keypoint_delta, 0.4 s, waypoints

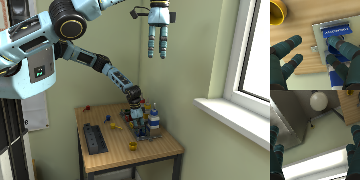R 73 80 670, 0 100 0, 7 0 100, 112, tips 19 -66 131, 19 66 131, -19 66 131, -19 -66 131. L 45 560 1023, 20 98 2, -12 1 99, 41, tips 18 29 131, 19 -29 131, -19 -30 131, -19 29 131. Base. Camera 642, 1 31 95, 100 -4 0

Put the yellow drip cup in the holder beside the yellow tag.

R501500500500500500500500500 L464511426524498480488499490t500499500i500500500m500500500r500500500 B500500500
